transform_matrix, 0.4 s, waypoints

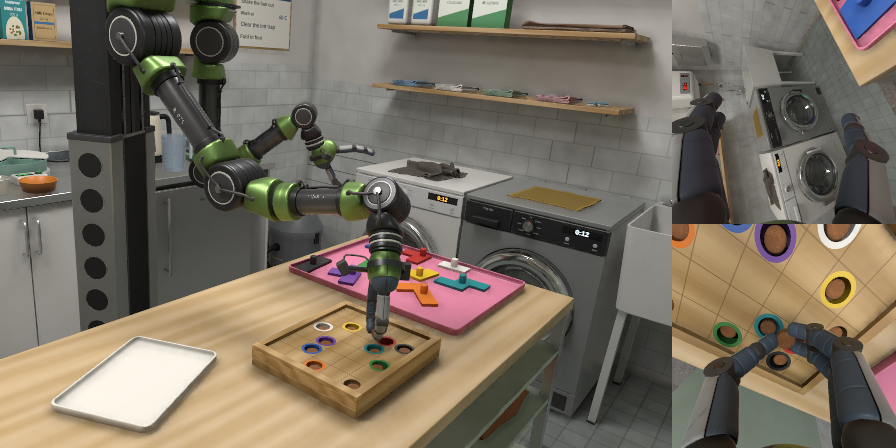R 654 -490 64, -1 -1 -100, -16 99 0, 10, tips 0 -14 144, 12 12 145, -12 14 146. L 519 271 194, 88 16 -44, -44 -8 -90, 126, tips 0 75 145, 12 -74 147, -12 -74 147. Base. Camera 685 -1443 548, -12 95 -29, 99 15 7
right matrix: -0.987 -0.163 -0.010 0.654 -0.163 0.987 -0.006 -0.490 0.010 -0.005 -1.000 0.064; gripper: 0.010; thumb: 0.000 -0.014 0.144; index: 0.012 0.012 0.145; middle: -0.012 0.014 0.146
left matrix: 0.178 -0.436 0.882 0.519 -0.984 -0.079 0.159 0.271 0.000 -0.896 -0.443 0.194; gripper: 0.126; thumb: 0.000 0.075 0.145; index: 0.012 -0.074 0.147; middle: -0.012 -0.074 0.147
base: 0.000 0.000 0.000

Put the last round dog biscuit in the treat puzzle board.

right matrix: -0.986 -0.167 -0.002 0.671 -0.167 0.986 -0.003 -0.477 0.003 -0.002 -1.000 0.052; gripper: 0.000; thumb: 0.000 -0.002 0.139; index: 0.012 0.005 0.142; middle: -0.012 0.001 0.140
left matrix: 0.171 -0.441 0.881 0.519 -0.985 -0.074 0.155 0.271 -0.003 -0.895 -0.447 0.194
